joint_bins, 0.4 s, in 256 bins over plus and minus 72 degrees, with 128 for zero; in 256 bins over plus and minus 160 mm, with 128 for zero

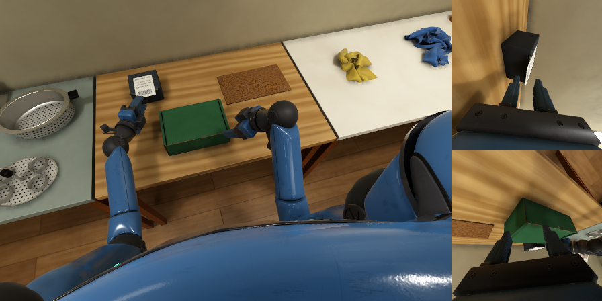R joints 6 -3 130 27 -96 -35, 479 -153 116, 49 41 -77, -64 77 0, 64. L joints 2 9 86 53 -29 -144, 697 150 85, 91 -36 -21, 20 -7 98, 30. Torso joints 626. Base. Camera 91 -17 732, 44 -12 -89, -27 -96 0

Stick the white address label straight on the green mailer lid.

128 128 128 128 128 128 175 125 137 114 133 134 122 82 128 128 128 128
